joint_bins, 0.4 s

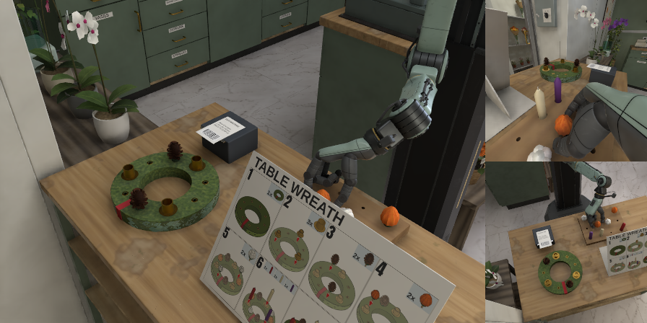R joints -25 -12 113 -43 -79 110, 515 44 54, 52 14 -84, 27 -96 0, 32, tips 19 20 149, 19 92 150, 8 52 89, -13 48 80. Torso joints 781. Camera 1199 553 810, -51 -60 -61, -75 66 -1

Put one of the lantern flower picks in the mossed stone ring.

128 128 128 128 128 128 44 128 133 128 129 121 128 128 128 128 128 128 128 128
